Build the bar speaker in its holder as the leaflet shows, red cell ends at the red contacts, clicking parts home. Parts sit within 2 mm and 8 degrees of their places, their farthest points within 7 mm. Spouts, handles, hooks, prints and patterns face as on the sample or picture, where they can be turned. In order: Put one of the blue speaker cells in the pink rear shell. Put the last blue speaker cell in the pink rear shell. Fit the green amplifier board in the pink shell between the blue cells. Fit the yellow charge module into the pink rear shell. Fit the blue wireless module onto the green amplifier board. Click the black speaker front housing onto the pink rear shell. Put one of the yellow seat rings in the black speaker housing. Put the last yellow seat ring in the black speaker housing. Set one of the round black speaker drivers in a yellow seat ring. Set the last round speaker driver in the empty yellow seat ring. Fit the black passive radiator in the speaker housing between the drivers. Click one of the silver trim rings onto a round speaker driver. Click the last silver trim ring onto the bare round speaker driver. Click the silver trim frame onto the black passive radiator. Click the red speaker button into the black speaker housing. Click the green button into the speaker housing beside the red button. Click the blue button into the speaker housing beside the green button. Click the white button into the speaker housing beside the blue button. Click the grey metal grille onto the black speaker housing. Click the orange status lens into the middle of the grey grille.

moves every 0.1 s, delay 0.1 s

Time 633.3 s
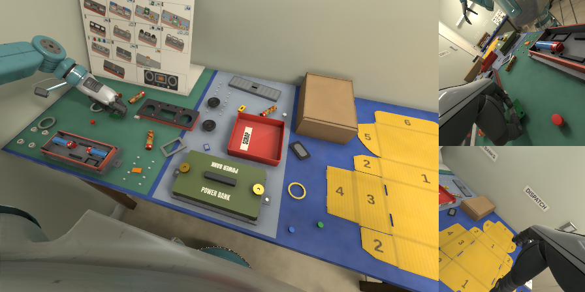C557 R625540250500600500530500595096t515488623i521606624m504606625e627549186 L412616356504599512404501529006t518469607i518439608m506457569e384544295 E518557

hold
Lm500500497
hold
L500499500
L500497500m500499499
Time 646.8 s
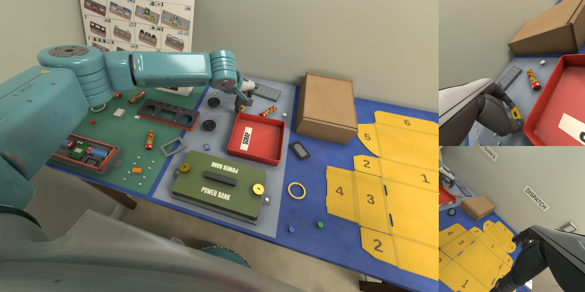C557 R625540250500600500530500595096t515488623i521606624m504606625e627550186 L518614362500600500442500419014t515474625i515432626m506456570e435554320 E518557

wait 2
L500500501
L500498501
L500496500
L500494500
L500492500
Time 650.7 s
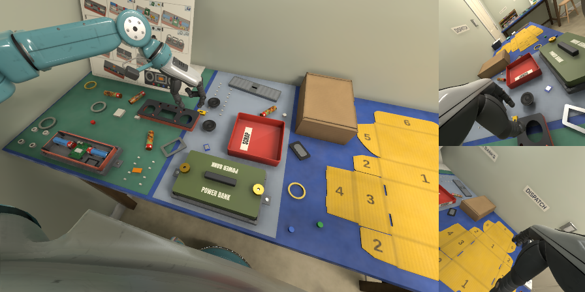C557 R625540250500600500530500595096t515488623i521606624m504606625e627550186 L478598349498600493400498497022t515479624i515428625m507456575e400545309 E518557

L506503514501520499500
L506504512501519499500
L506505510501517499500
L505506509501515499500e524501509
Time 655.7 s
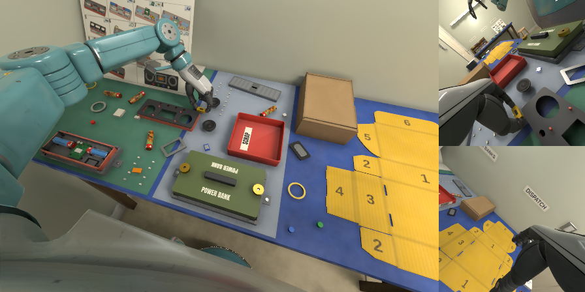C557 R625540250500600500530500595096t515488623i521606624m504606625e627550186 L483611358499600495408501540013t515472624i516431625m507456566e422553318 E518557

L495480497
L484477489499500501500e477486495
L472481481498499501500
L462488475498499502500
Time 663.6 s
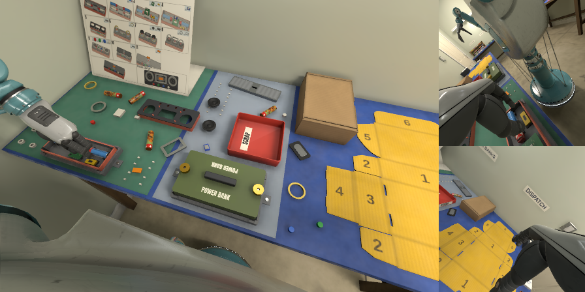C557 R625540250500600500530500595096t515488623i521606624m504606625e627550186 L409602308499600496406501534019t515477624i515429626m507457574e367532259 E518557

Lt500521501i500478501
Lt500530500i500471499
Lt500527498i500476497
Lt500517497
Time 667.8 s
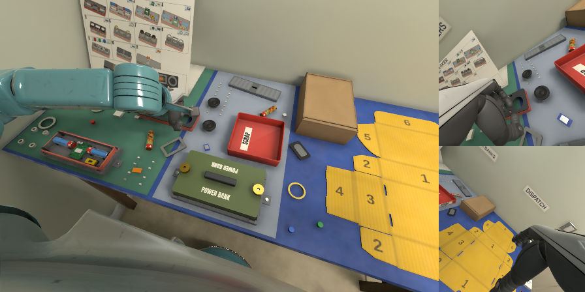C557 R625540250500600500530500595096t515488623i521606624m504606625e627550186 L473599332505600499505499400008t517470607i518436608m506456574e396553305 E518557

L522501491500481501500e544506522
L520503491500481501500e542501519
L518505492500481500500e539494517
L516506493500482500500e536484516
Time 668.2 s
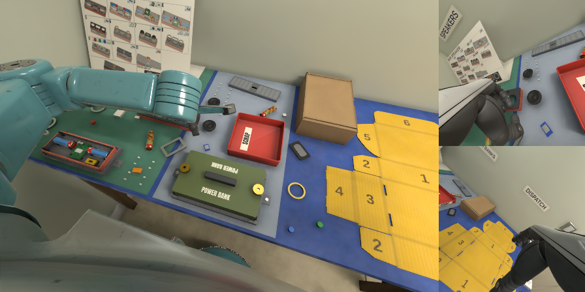C557 R625540250500600500530500595096t515488623i521606624m504606625e627550186 L482600329504600500532499405008t517470607i518436608m506456574e414557314 E518557

L515510493500485500500e531484513
L513514492500489500500e528492508
L510520493500494500500e520499504
L506523495e512500502
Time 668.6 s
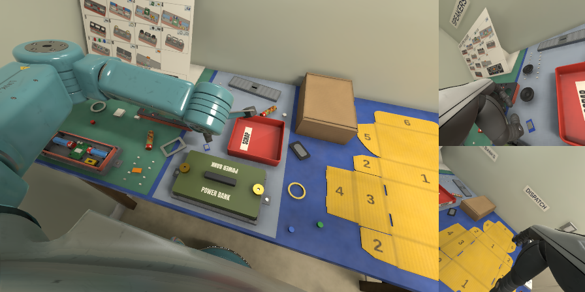C557 R625540250500600500530500595096t515488623i521606624m504606625e627550186 L488605325504600501550499414008t517470607i518436608m506456574e428551320 E518557

L503520496e506499501
L500515498e503499500
L500508499
hold
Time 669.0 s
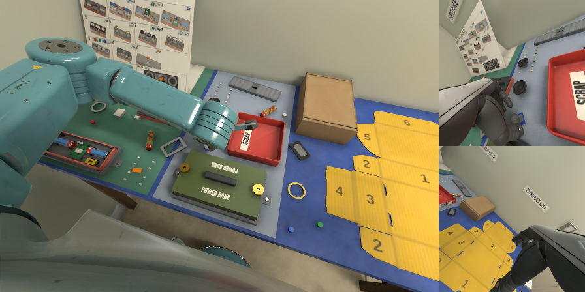C557 R625540250500600500530500595096t515488623i521606624m504606625e627550186 L489612324504600501551499414008t517470607i518436608m506456574e432551320 E518557

hold
hold
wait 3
L500505499500499500500e502499501
L500509498500498500500e505499501
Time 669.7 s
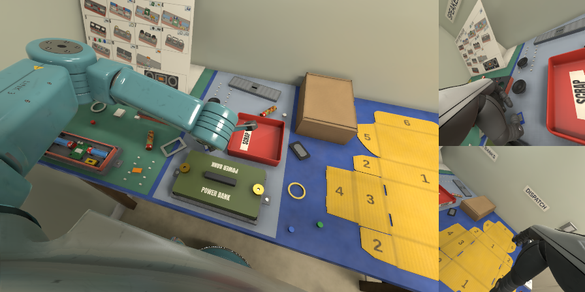C557 R625540250500600500530500595096t515488623i521606624m504606625e627550186 L489613324504600501551499414008t517470607i518436608m506456574e432551320 E518557

L500511498e506501500
L500511499500499500500e505500500
L500510499e503500500
L500507500
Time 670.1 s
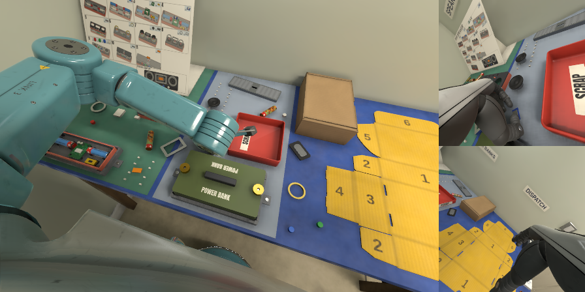C557 R625540250500600500530500595096t515488623i521606624m504606625e627550186 L489617324504600501553499415008t517470607i518436608m506456574e433551321 E518557

L500504500
hold
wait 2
Lt500495500i500505500
hold
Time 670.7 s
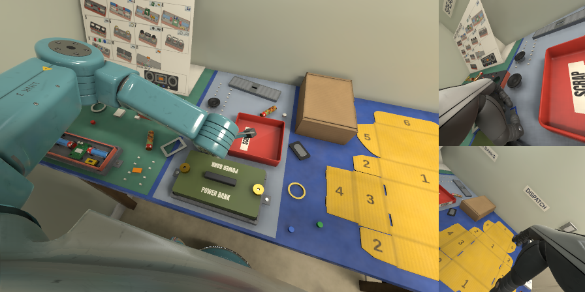C557 R625540250500600500530500595096t515488623i521606624m504606625e627550186 L489619324504600501553499415008t517470607i518436608m506456574e434552321 E518557

Li500505500
Lt500502500i501505500
Lt500502499i500502499
Lt501499498i501503498m500500498
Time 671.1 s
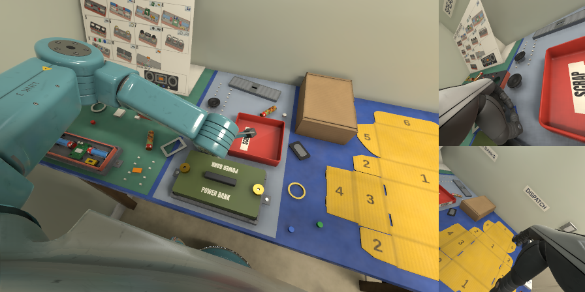C557 R625540250500600500530500595096t515488623i521606624m504606625e627550186 L489619324504600501553499415003t517468607i518441609m506457574e434552321 E518557

Lt501494497i501505497m500500497
Lm500500497
Lt500495498m500500497
Lm500500497
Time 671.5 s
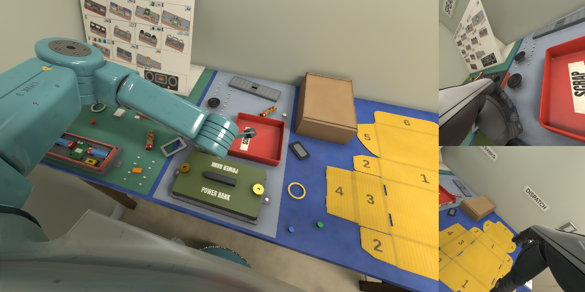C557 R625540250500600500530500595096t515488623i521606624m504606625e627550186 L489619324504600501553499415002t518467606i519442608m506456571e434552321 E518557

Lm500500497
Lm500500497
hold
Lm500500497
L500499500
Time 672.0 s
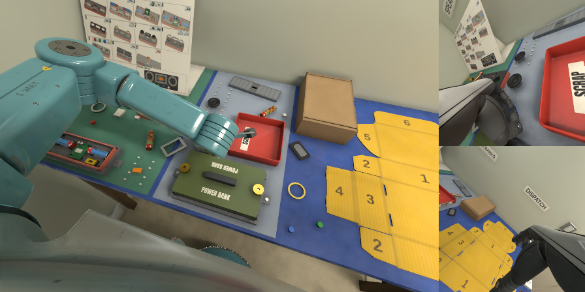C557 R625540250500600500530500595096t515488623i521606624m504606625e627550186 L489619324504600501553499415002t518467606i519442608m506456567e434552321 E518557

L500497500m500500497
L500495500
L500494501
L500494502m500499499
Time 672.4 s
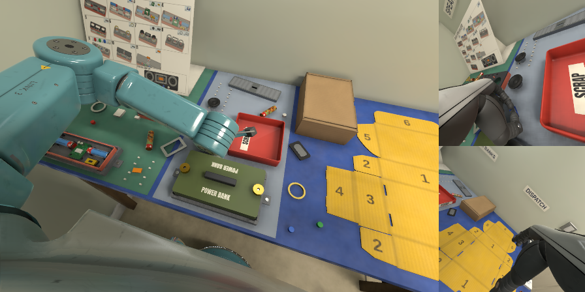C557 R625540250500600500530500595096t515488623i521606624m504606625e627550186 L489617323504600501553499415002t518467606i519442608m506456564e434551321 E518557

L499493502
L499493503
L499493504
hold
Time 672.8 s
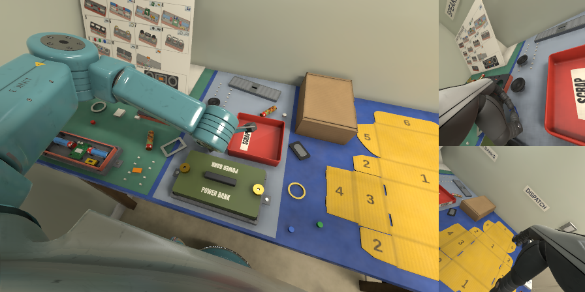C557 R625540250500600500530500595096t515488623i521606624m504606625e627550186 L489615325504600501553499415003t518467606i519442608m506455563e433550321 E518557

hold
hold
L497489501e499486502
L494479503500501500500e495474503
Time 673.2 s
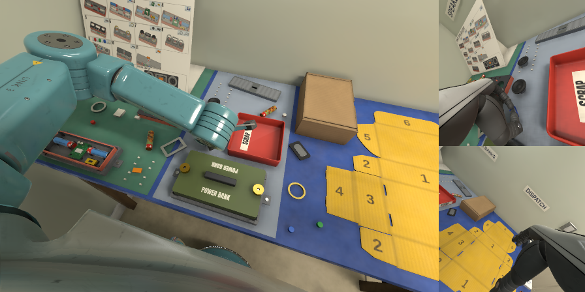C557 R625540250500600500530500595096t515488623i521606624m504606625e627550186 L489614325504600501553499415003t518467606i519442608m506455563e432549321 E518557

L489478505500506500500e484475500
L484485505500512500500e473482496
L480491504500516501500
L479494504500518500500
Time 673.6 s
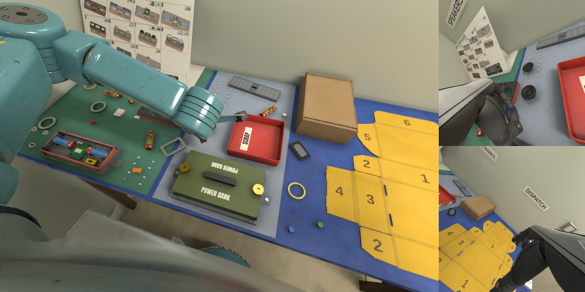C557 R625540250500600500530500595096t515488623i521606624m504606625e627550186 L483606327504600501542499409003t518467606i519442608m506455563e426540321 E518557

L477497505500519500500
L475499505500519500500
L474500505500519500500
L474500505500519500500
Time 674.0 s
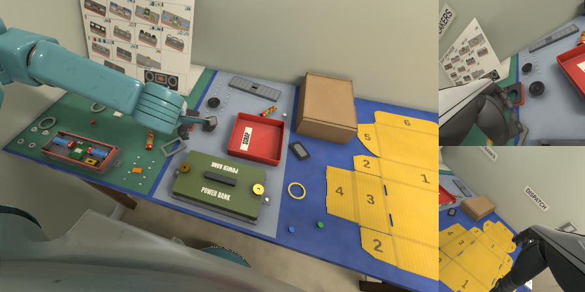C557 R625540250500600500530500595096t515488623i521606624m504606625e627550186 L473604329504600500516499401003t518467607i519442608m506455563e408536315 E518557

L474500504500519500500
L474500503500519500500
L474500503500519500500
L474500503501519500500
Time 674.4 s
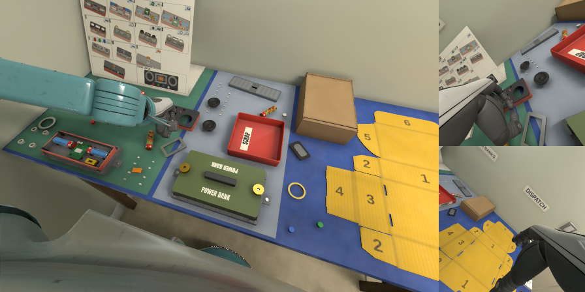C557 R625540250500600500530500595096t515488623i521606624m504606625e627550186 L462605330504600499488499401003t518467607i519442608m506455563e389536301 E518557

L474500502501519500500
L474500500500519500500
L474500499500520500500
L475500499500520500500
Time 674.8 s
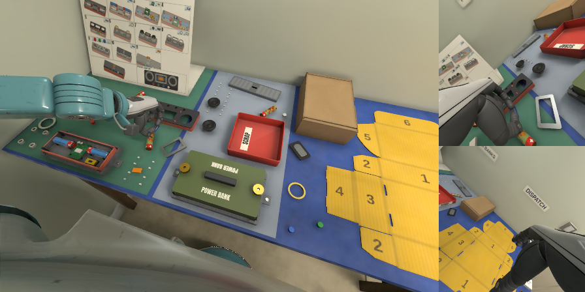C557 R625540250500600500530500595096t515488623i521606624m504606625e627550186 L452604330503600498462500408003t518467607i519442608m506455563e376538283 E518557

L475500499500519500500
L475500498500519501500
L474501496500520501500
L474501496500520500500
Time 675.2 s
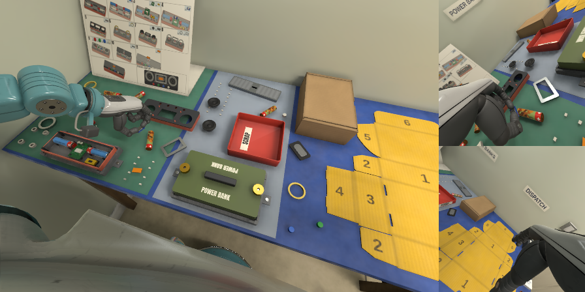C557 R625540250500600500530500595096t515488623i521606624m504606625e627550186 L441604329503600498438500422003t518467607i519442608m506455563e370540269 E518557

L474500495500519500500
L475500495500520500500
L475500494500520501500e499504488
L475500493501520500500e499506490
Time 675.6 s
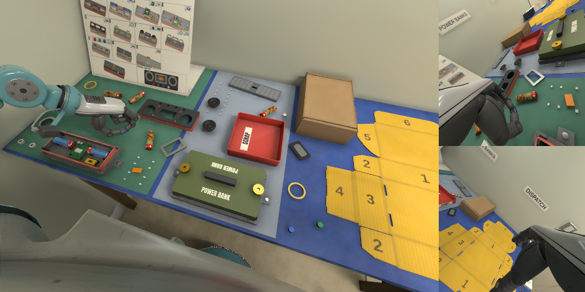C557 R625540250500600500530500595096t515488623i521606624m504606625e627550186 L430605327502600497418500442003t518467607i519442608m506455563e368540261 E518557

L476500492501520500500e500505493
L476500492500520500500
L475500492500519500500
L475500492500519501500
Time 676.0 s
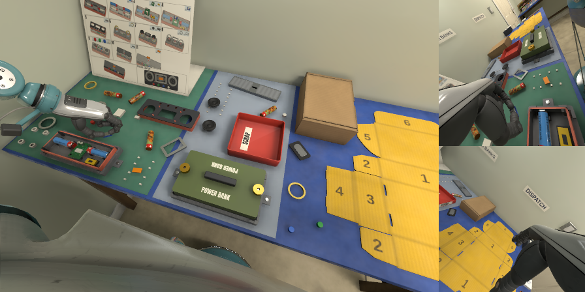C557 R625540250500600500530500595096t515488623i521606624m504606625e627550186 L420604324502600497405501467003t518467607i519442608m506455563e367542257 E518557

L475500492500520501500
L475501493500520501500
L476501493500519500500
L478502493500518500500
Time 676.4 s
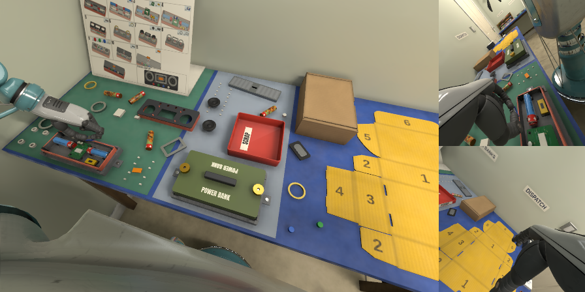C557 R625540250500600500530500595096t515488623i521606624m504606625e627550186 L409605321500600498400500495003t518467607i519442608m506455563e367542257 E518557

L481503494500517501500
L484504494500515501500
L485506495500511501500
L487508495500507500500
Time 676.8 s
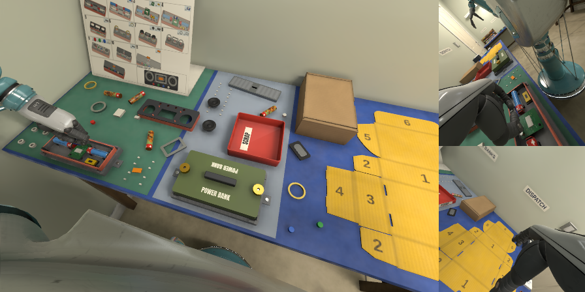C557 R625540250500600500530500595096t515488623i521606624m504606625e627550186 L401606318500600498402500518003t518467607i519442608m506455563e368542259 E518557

L492510496500504500500
L496510497
L498507498
hold
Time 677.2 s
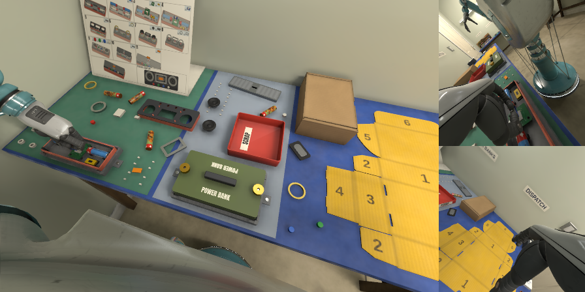C557 R625540250500600500530500595096t515488623i521606624m504606625e627550186 L398610316500600498403500523003t518467607i519442608m506455563e368541260 E518557

hold
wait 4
L500503500500500501500
L500505500
L500506500
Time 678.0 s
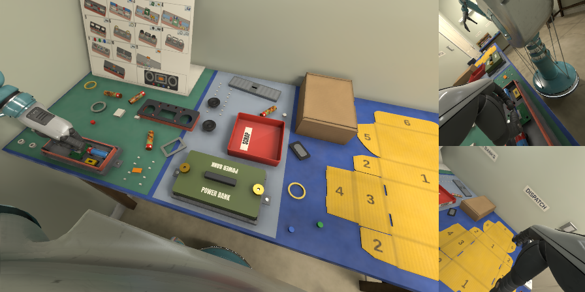C557 R625540250500600500530500595096t515488623i521606624m504606625e627550186 L398610316499600498403500523003t518467607i519442608m506455563e368541260 E518557

L500505500
hold
hold
hold
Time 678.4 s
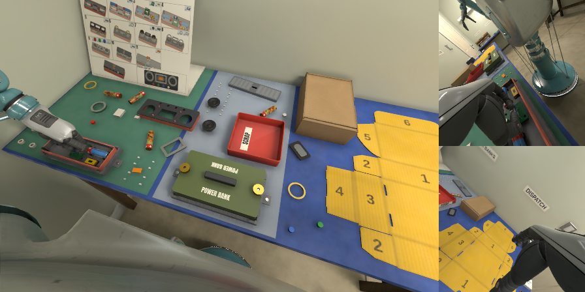C557 R625540250500600500530500595096t515488623i521606624m504606625e627550186 L398612316499600498403499523003t518467607i519442608m506455563e368541261 E518557

L500500501
L500501501
L500503501
L500503500
L500502500
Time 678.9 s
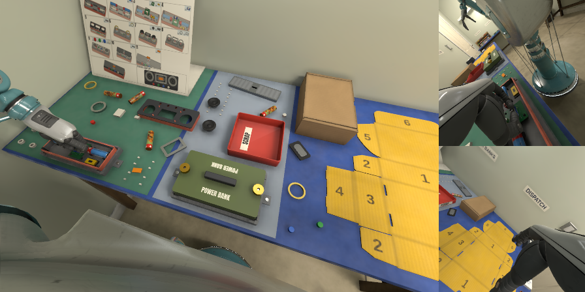C557 R625540250500600500530500595096t515488623i521606624m504606625e627550186 L398613316499600498403499523003t518467606i519442608m506455563e368541261 E518557

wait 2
L500504500
L500506500500501501500
L500507500
L500508499
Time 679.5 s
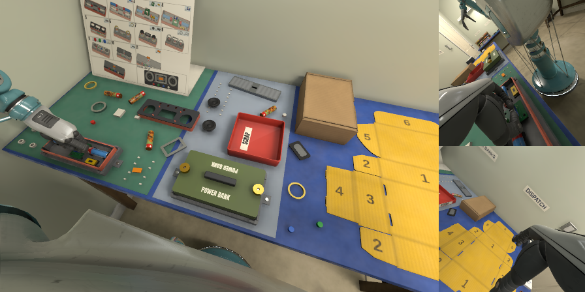C557 R625540250500600500530500595096t515488623i521606624m504606625e627550186 L398613317499600498403499523003t518467606i519442607m506455563e368541262 E518557

L500510499500500501500
L500511499
L500511500
hold
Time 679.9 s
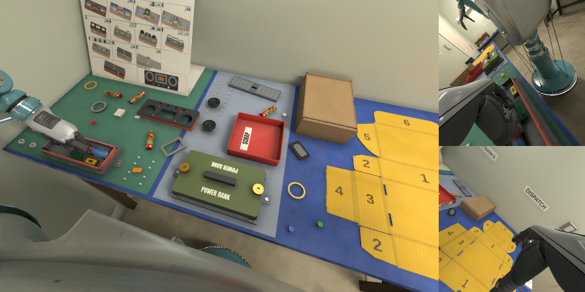C557 R625540250500600500530500595096t515488623i521606624m504606625e627550187 L398614317498600499403499524003t518467606i519442607m506455563e368541262 E518557

hold
L500505500t500498499i500503499e501505498
L500500500500500500500t500500501i500499500e499503496
L500499500t500501500e500502498
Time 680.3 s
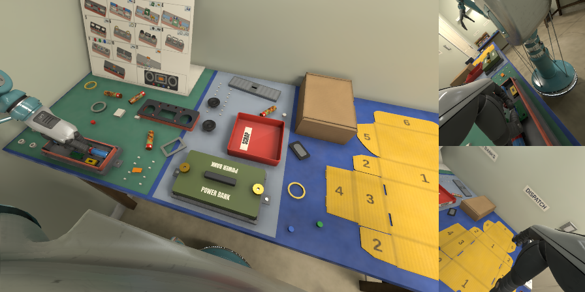C557 R625540250500600500530500595096t515488623i521606624m504606625e627550186 L398614317498600498403499524003t518467606i519442607m506455563e368542262 E518557

L501498500t500502500i500498500
L500494500t500504501i500497500
L500489500t500503500i500496500m500501502
L500483500i499496500m500501505
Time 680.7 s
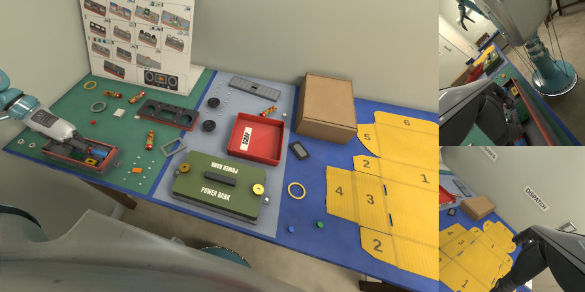C557 R625540250500600500530500595096t515488623i521606624m504606625e627550186 L398612316499600499403499524007t518469607i519439607m506455563e368542261 E518557

L500479500i499497501m500502507
L500481499m500501507
L500485499m500500506
L500492500m500499504
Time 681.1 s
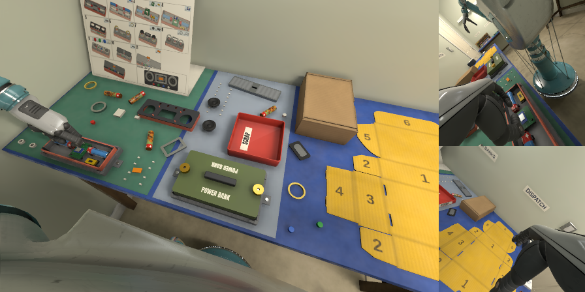C557 R625540250500600500530500595096t515488623i521606624m504606625e627550186 L398604316499600499403499524009t518470606i518436608m506458571e367542258 E518557

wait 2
L500500500m500500501
hold
Lt499501501i500499502m500500501
Lt500507510i499491511m499499512
Lt500522518i499476517m498485535
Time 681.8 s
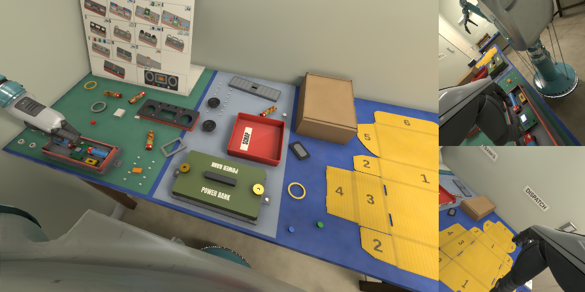C557 R625540250500600500530500595096t515488623i521606624m504606625e627550186 L398603316499600499403499524010t518471607i518435609m506457575e367542258 E518557

Lt500534516i502468514m499463547
Lt500534507i504473505m499442537
Lt497521500i506486500m501454517
Lt497510498i505491499m502470503
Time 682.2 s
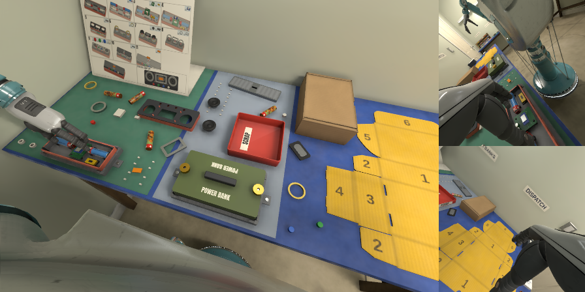C557 R625540250500600500530500595096t515488623i521606624m504606625e627550186 L398603316499600499403499524084t518506624i520401625m504413625e367542258 E518557

hold
hold
hold
L504495503500502500500t500492502i500504501m500503500
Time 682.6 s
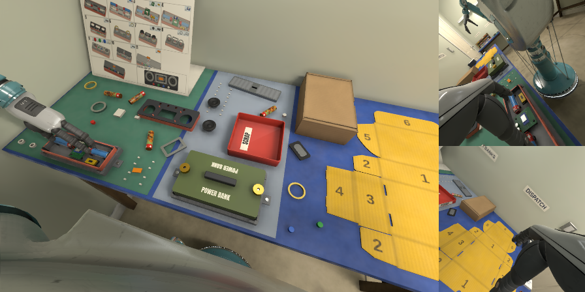C557 R625540250500600500530500595096t515488623i521606624m504606625e627550186 L398603316499600499403499524096t515512623i524395625m506394626e367542258 E518557

L509490506500504500500t500491502i500509501m500509500
L514491509500509500500t500492501i500510500m500511500
L516494510500514500500t500495500m500504500
L519497512500517500500t500497500i500501499m500504500
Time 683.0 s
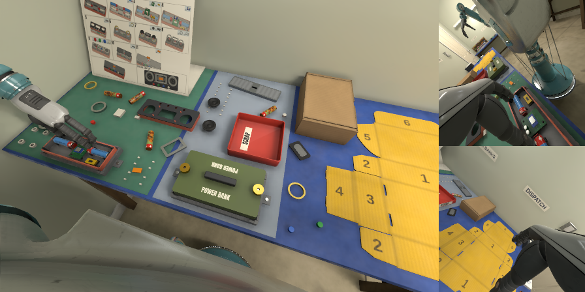C557 R625540250500600500530500595096t515488623i521606624m504606625e627550186 L402600319498600499406499533083t515503625i523406626m506403626e368541262 E518557

L521499513499518500500t499500500m500501500
L522500514499519500500t500496501i500502501m500504500
L523500515500519500500t500499500i500501500m500502500
L523499515500518500500t500498500i500501500m500501500
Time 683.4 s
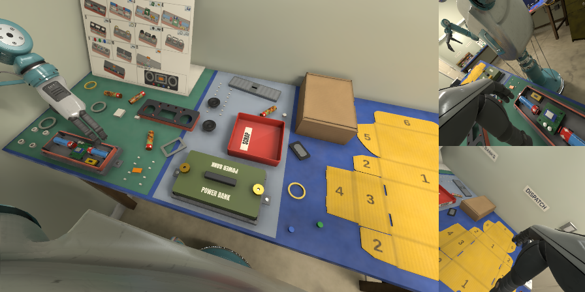C557 R625540250500600500530500595096t515488623i521606624m504606625e627550186 L411599325498600499418499557079t515501625i523407626m506406626e372538276 E518557

L523500514500518500500t500494501i500503500m500502500
L523500514500518500500t500488501i500506501m500506500
L523500515500519500500t500502500i500499500m500500499
L523500515500519500500t500500499i501500500m500501500e524491529
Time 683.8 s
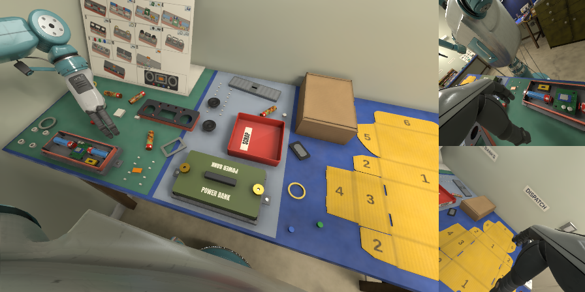C557 R625540250500600500530500595096t515488623i521606624m504606625e627550186 L421599331498600499436499577067t515493626i523411626m506410626e380535290 E518557

L523500514500518501500t500507499i500496499m500497500
L523499514501518501500t500503499m500498500
L522500514500518500500
L522500515500518500500i500499500
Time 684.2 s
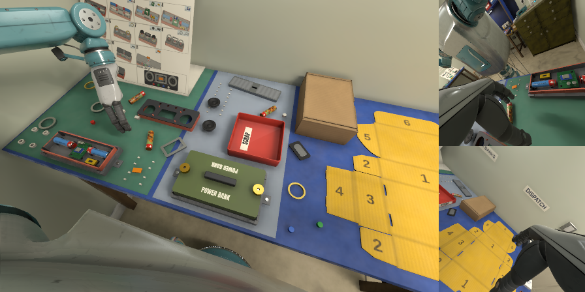C557 R625540250500600500530500595096t515488623i521606624m504606625e627550186 L430599337497600500459499591076t515499625i523408625m506407625e390533302 E518557

L523500515500519500500
L523500515500519500500
L523500514500518500500
L522500514500518500500
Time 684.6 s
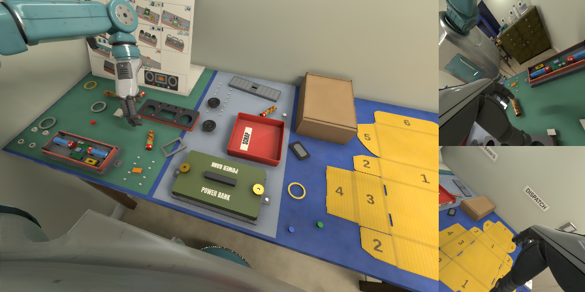C557 R625540250500600500530500595096t515488623i521606624m504606625e627550186 L440599344497600500485500599077t515499625i523407625m506407625e403533312 E518557

L522500514500518500500e534498515
L522501514501518501500
L521502513501517500500
L517503510500516500500
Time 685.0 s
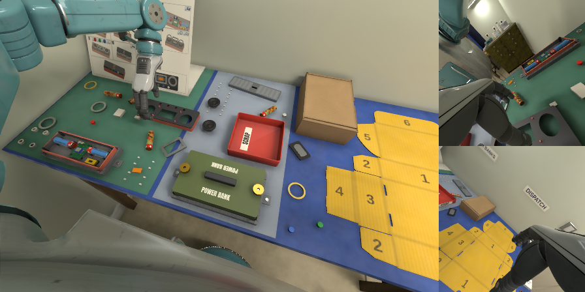C557 R625540250500600500530500595096t515488623i521606624m504606625e627550186 L449599350497600501512499599077t515499625i523407625m506407625e417532318 E518557

L514504509500514500500
L512505508500511500500
L511508507500507500500
L507510505
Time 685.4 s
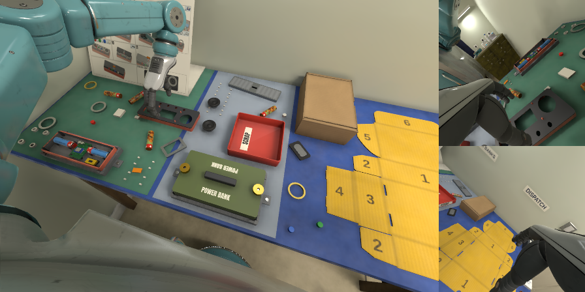C557 R625540250500600500530500595096t515488623i521606624m504606625e627550186 L455601353497600501530500595077t515499625i523407625m506407625e428534321 E518557

L504510502501501500500
L501507500
hold
hold
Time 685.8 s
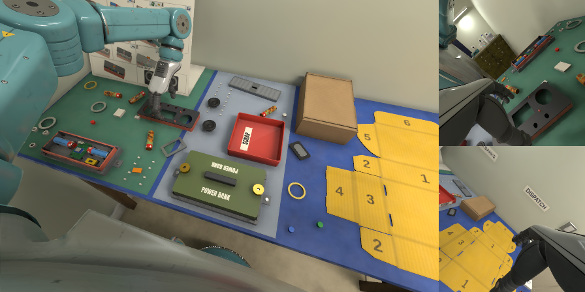C557 R625540250500600500530500595096t515488623i521606624m504606625e627550186 L456604354497600502532499595077t515499625i523407625m506407625e431537322 E518557

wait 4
L499504501
L499509501
L500512500
L500511500
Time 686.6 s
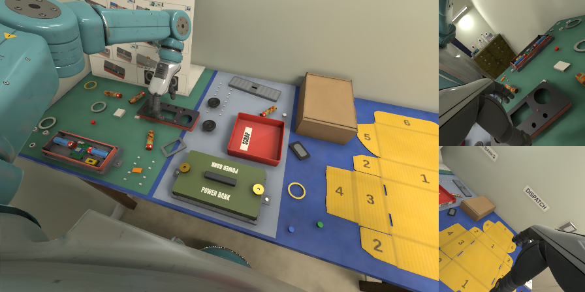C557 R625540250500600500530500595096t515488623i521606624m504606625e627550186 L456606354497600502531499595077t515499625i523407625m506407625e431538322 E518557

L500509500
L500507500
hold
hold
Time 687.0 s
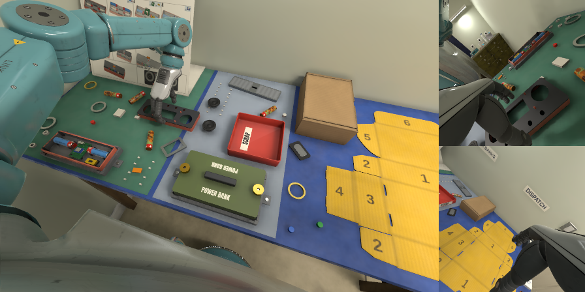C557 R625540250500600500530500595096t515488623i521606624m504606625e627550186 L456610354497600502531499595077t515499625i523407625m506407625e432540322 E518557

hold
L500500500t500496500i500505500m500505500
hold
Lt500496500i500505500m500505500
Lt500496500i500505500m500505500
